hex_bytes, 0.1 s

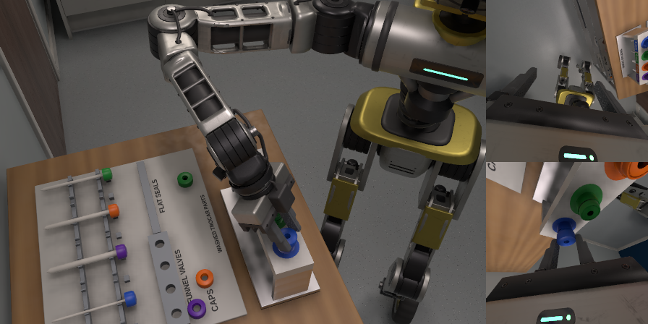R 73 746 428, 45 87 -23, 45 0 89, 32. L 414 528 417, 0 100 0, -93 0 37, 110. Base. Camera 910, 0 79 62, 100 0 0

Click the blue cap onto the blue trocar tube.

80A800812800800800CBD800800800800800800000800800800
